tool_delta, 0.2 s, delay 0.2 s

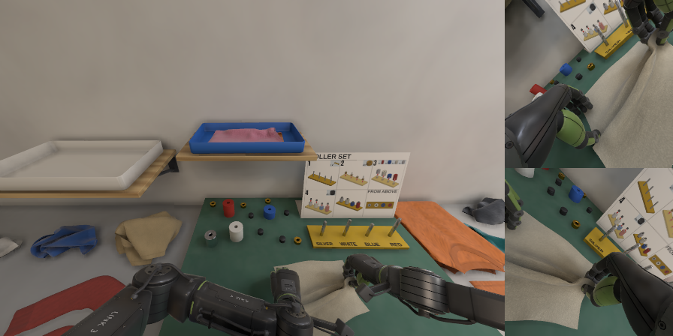R 300 574 272, -1 100 1, -14 -1 99, 0, tips 17 44 122, 21 58 126, 4 53 124, -13 49 122, -28 51 109. L 104 591 248, 1 98 18, -14 18 -98, 42, tips 14 -19 124, 21 -75 125, 4 -76 125, -12 -77 122, -28 -79 109. Base. Head 0 32. Camera 611, 0 52 85, 100 0 0

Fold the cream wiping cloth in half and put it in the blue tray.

R500499484500500500500t504536477i499473487m501489494r500500500l500500500 L499501504500500500503t503503500i500500500m500500500r500500500l500500500 B500500500 E501500
